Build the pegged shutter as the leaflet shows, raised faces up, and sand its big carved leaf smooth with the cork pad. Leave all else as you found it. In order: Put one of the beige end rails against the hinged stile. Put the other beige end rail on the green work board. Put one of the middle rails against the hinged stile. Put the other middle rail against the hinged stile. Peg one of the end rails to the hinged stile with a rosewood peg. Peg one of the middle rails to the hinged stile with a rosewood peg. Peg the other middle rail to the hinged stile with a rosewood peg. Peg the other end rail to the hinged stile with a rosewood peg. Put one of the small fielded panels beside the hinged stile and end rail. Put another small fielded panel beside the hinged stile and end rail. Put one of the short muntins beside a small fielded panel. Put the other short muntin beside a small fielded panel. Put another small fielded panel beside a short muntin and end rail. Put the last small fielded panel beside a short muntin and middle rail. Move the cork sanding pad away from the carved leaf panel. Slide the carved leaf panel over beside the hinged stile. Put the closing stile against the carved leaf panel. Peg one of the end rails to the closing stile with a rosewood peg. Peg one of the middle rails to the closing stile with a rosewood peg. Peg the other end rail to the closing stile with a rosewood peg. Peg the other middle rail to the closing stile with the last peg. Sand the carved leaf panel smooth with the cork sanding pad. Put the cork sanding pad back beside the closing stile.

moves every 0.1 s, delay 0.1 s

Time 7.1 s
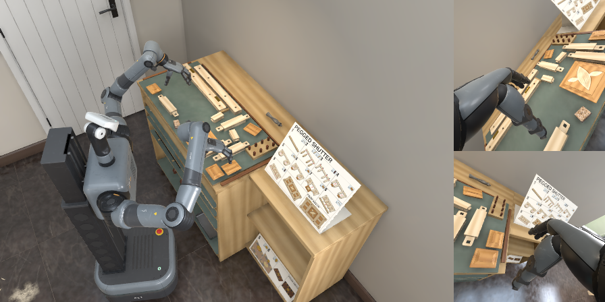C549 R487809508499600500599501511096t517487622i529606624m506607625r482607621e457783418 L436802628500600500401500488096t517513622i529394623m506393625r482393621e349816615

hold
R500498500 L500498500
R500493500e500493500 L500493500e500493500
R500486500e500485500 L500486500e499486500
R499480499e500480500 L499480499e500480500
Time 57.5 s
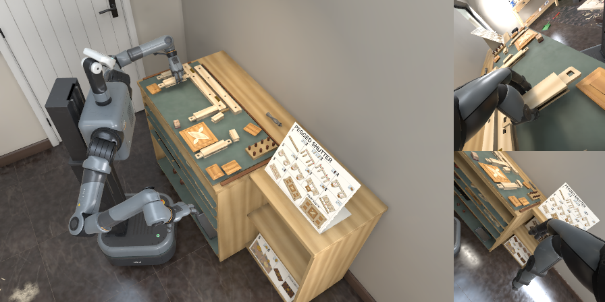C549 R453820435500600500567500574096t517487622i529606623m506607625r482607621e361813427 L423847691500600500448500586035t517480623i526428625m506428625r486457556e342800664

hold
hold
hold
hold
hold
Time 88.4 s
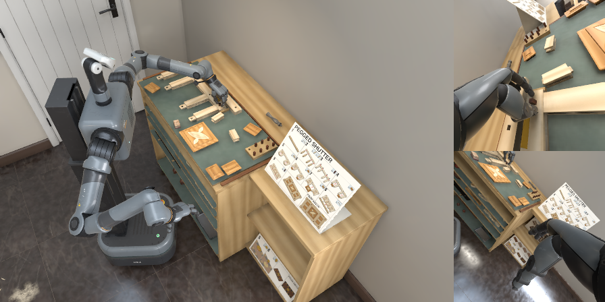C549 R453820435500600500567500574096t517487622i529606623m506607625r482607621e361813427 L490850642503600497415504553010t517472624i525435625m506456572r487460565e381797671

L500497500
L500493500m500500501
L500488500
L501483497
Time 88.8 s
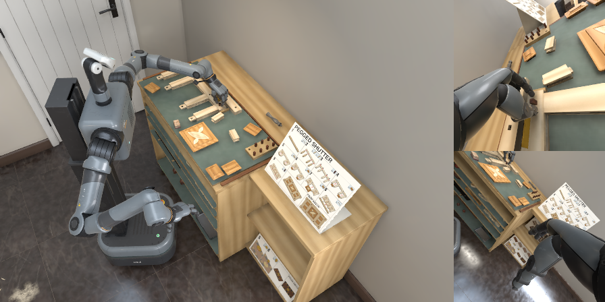C549 R453820435500600500567500574096t517487622i529606623m506607625r482607621e361813427 L490849642503600497415505553010t517472624i525436625m506456574r487460566e381796671

L505478490
L511480478
L518490464501501500500
L522498455501502501500
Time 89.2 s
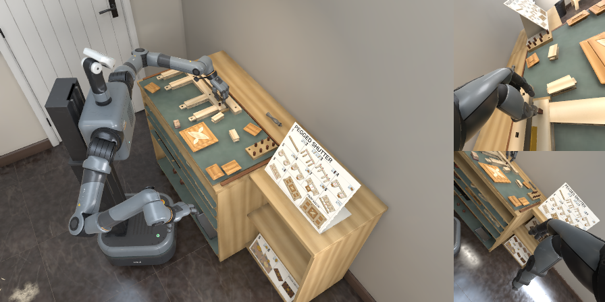C549 R453820435500600500567500574096t517487622i529606623m506607625r482607621e361813427 L492841637503600497415505553010t517472624i525436625m506456575r487460566e384794671

L523500452
L523500452500501500500
L523500453
L523500452501501500500
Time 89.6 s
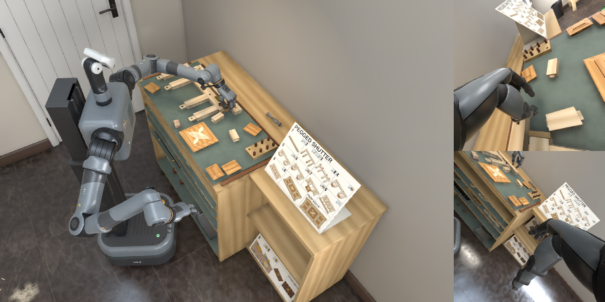C549 R453820435500600500567500574096t517487622i529606623m506607625r482607621e361813427 L502841617502600498416503555010t517472624i525436625m506456575r487460566e399801665

L523500452
L523500452500502499500
L523500453500502499500
L522500453500501500500
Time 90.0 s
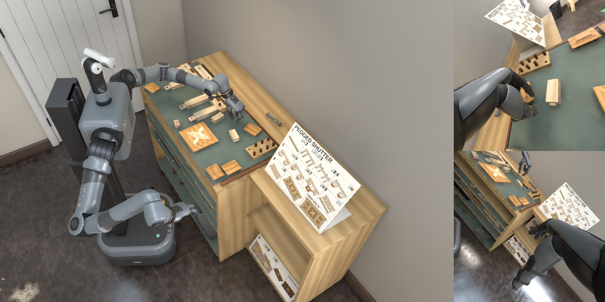C549 R453820435500600500567500574096t517487622i529606623m506607625r482607621e361813427 L512841596501600499418502557010t517472624i525436625m506456575r487460566e414806654

L523500453500501500500
L523500452501501500500
L523500452501501500500
L523500452
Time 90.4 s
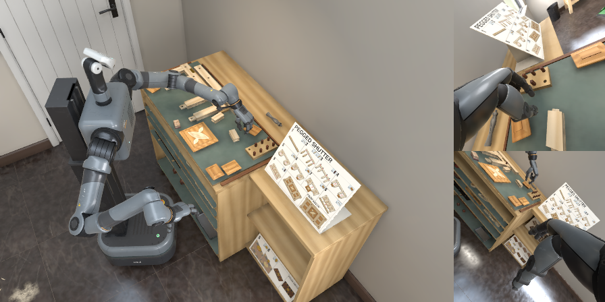C549 R453820435500600500567500574096t517487622i529606623m506607625r482607621e361813427 L523841576500600500419500558010t517472624i525436625m506456575r487460566e429807639

L523500453500501499500
L521500458500501499500
L517500465500501499500
L512500477
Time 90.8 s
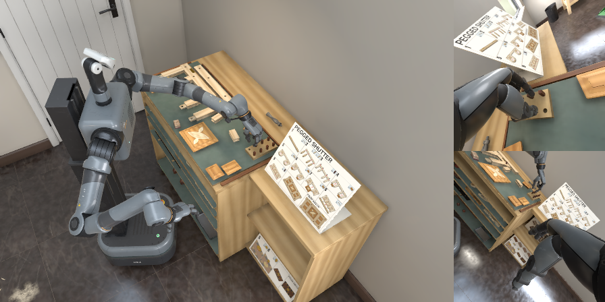C549 R453820435500600500567500574096t517487622i529606623m506607625r482607621e361813427 L532841556500600500420500559010t517472624i525436625m506456575r487460566e440804621

L505500491
L501500500500500500500
L500500502
hold
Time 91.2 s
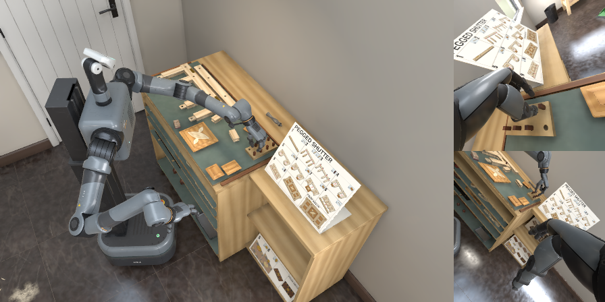C549 R453820435500600500567500574096t517487622i529606623m506607625r482607621e361813427 L535841550500600501420500560010t517472624i525436625m506456575r487460566e442802614

hold
hold
L500500500
hold
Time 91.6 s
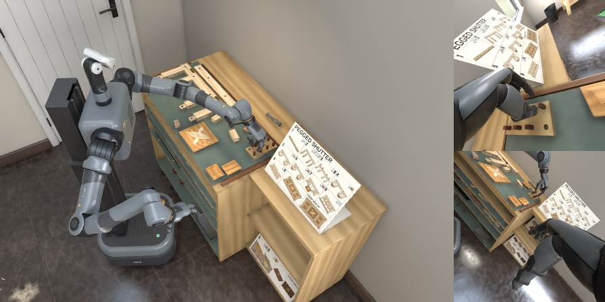C549 R453820435500600500567500574096t517487622i529606623m506607625r482607621e361813427 L535841550500600501420500560010t517472624i525436625m506456575r487460566e442802614

hold
hold
L499506500499501500500
L498512500
L499516500
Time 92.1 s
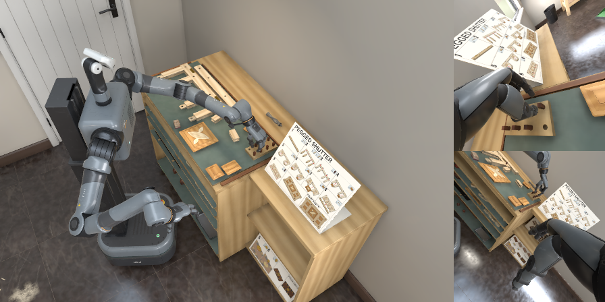C549 R453820435500600500567500574096t517487622i529606623m506607625r482607621e361813427 L535843550500600500420500561010t517472624i525436625m506456575r487460566e442804614

L500517500
L499515500e499503501
L499511500
hold
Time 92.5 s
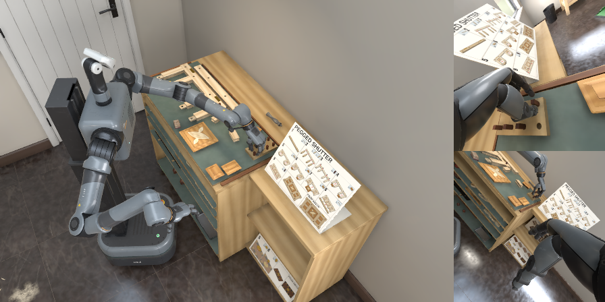C549 R453821435500600500567500574096t517487622i529606623m506607625r482607621e361813427 L535849550500600500420500561010t517472624i525436625m506456575r487460566e441805614

L500501500
hold
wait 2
Lt500495500i500506500
hold
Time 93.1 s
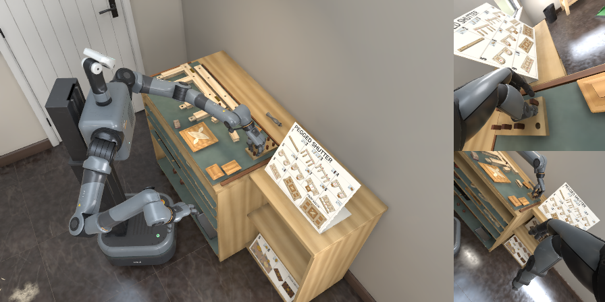C549 R453820435500600500567500574096t517487622i529606623m506607625r482607621e361813427 L535850550500600500420500561010t517472624i525436625m506456575r487460566e441805614

Lt500495500i500507500
Lt500495500i500507500
Lt500496500i500507500
Lt500499500i500505499
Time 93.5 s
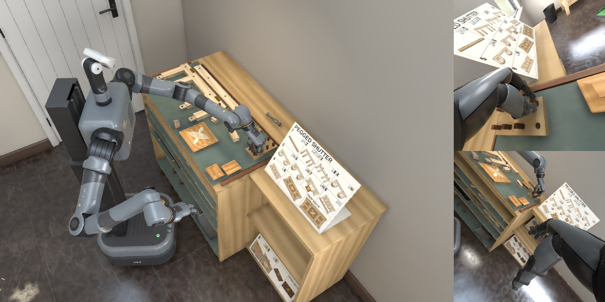C549 R453820435500600500567500574096t517487622i529606623m506607625r482607621e361813427 L535850550500600500420500561000t517466624i524443626m506456575r487460566e441805614

Lt501495498i500507497m500500499r500500499
Lt501489496i499511494m500500497r500500497
Lt502484494i499511494
L500500501m500500497r500500497
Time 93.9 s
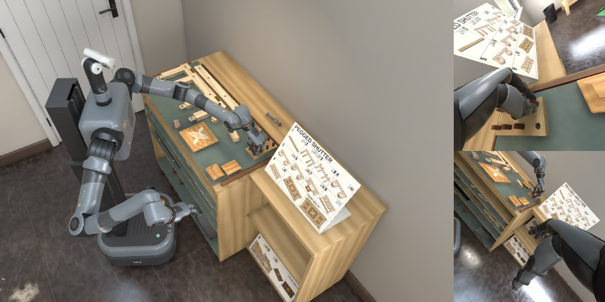C549 R453820435500600500567500574096t517487622i529606623m506607625r482607621e361813427 L535850550500600500420500561000t516466623i524446626m506456573r487460565e441805614

Lt504485496i499514494m500500497r500500497
L500500501i499516494m500500497r500500497
L500495501t504487497m500500497r500500497
L500486500
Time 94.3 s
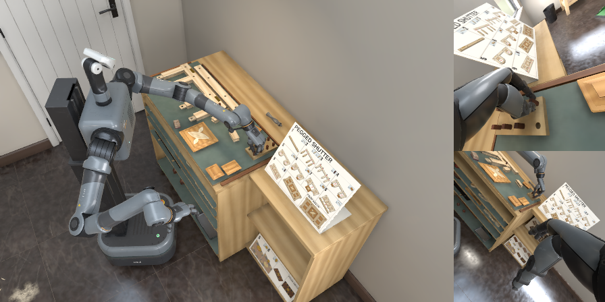C549 R453820435500600500567500574096t517487622i529606623m506607625r482607621e361813427 L535850550500600500420500561000t515464623i524445625m506456569r487460561e441805614

L498476503m500500497r500499497
L495471509
L489476522m500500497
L481488538t505486496m500500497r500499499
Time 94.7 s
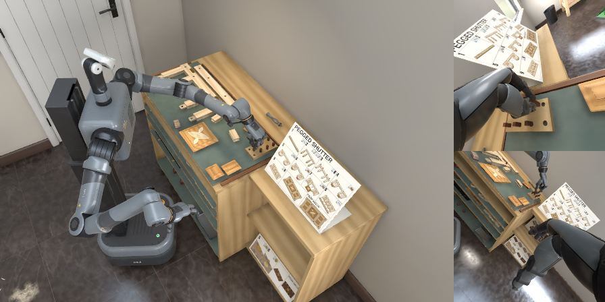C549 R453821435500600500567500574096t517487622i529606623m506607625r482607621e361813427 L534839552501600500421501561000t515465623i524446625m506456566r487459558e442803617

L475498549
L474501552
L474500551
L474500550500501501500e470499541
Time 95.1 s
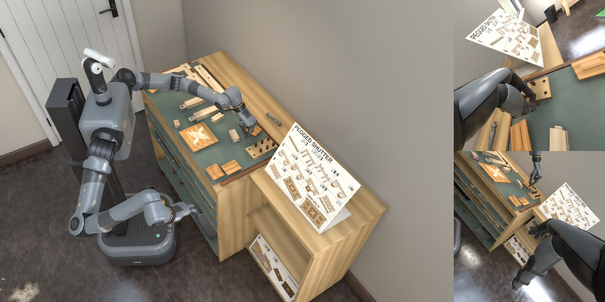C549 R453820435500600500567500574096t517487622i529606623m506607625r482607621e362813427 L523838573501600500420501560000t516465624i524445626m506456564r487458557e433806635

L474501550e469495539
L474501551
L474500551
L474500552
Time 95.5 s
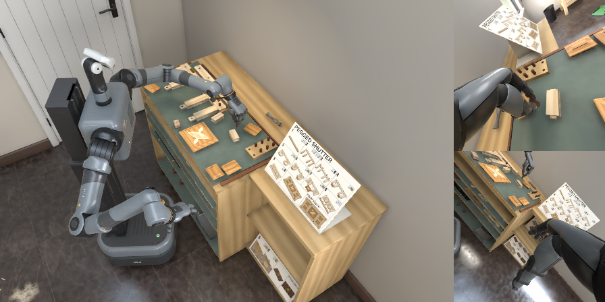C549 R453820435500600500567500574096t517487622i529606623m506607625r482607621e361813427 L512838594501600500421501561000t516465624i524445626m506456564r487458557e418805652

L475500551
L475500550
L475500551501500501500
L474501551
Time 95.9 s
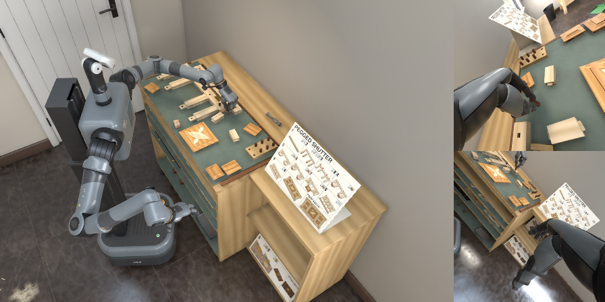C549 R453820435500600500567500574096t517487622i529606623m506607625r482607621e361813427 L501838616501600500421501561000t516465624i524445626m506456564r487458557e402801664

L474500551
L475500551
L475500550
L475500550
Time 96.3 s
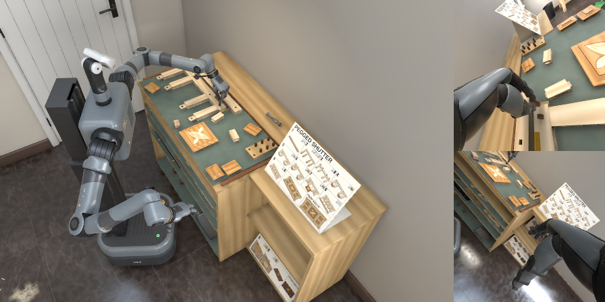C549 R453820435500600500567500574096t517487622i529606623m506607625r482607621e361813427 L490838638501600500421500561000t516465624i524445626m506456564r487458557e386792671

L475500551
L475500550
L479505543
L486514530
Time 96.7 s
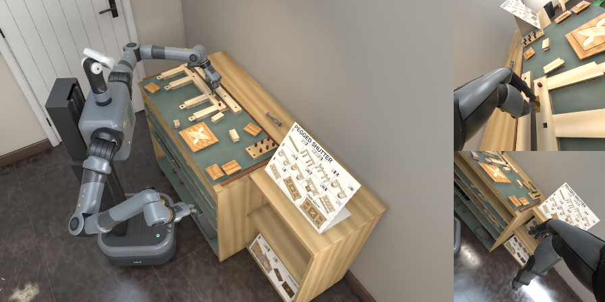C549 R453820435500600500567500574096t517487622i529606623m506607625r482607621e361813427 L479838659501600500421500561000t516465624i524445626m506456564r487458557e373787673

R500500500 L493515516t506486495m500499500r500499499
L497508507
hold
hold
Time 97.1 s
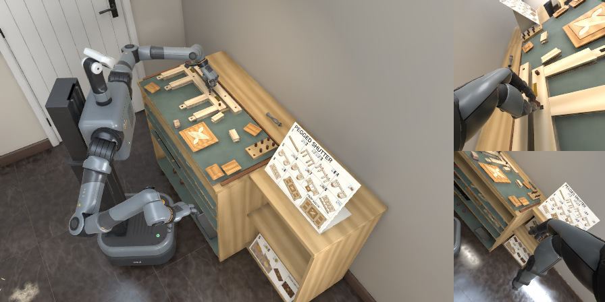C549 R453820435500600500567500574096t517487622i529606623m506607625r482607621e361813427 L476842665500600500421500561000t517465623i524445626m506455563r486457556e370789673

hold
hold
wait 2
L499503501500500498500
L498505502499500496500
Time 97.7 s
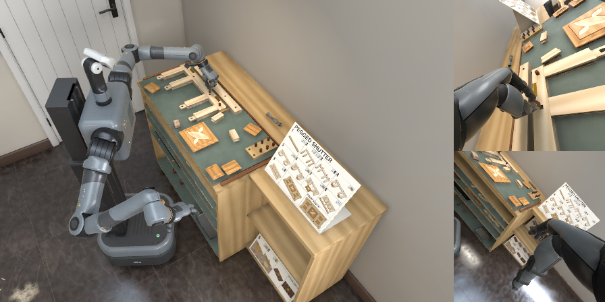C549 R453820435500600500567500574096t517487622i529606623m506607625r482607621e361813427 L476842665500600500421500561000t517465623i524445626m506455564r486457556e370789673

L498505502
L499504501
L501504501
R501500500 L501504500
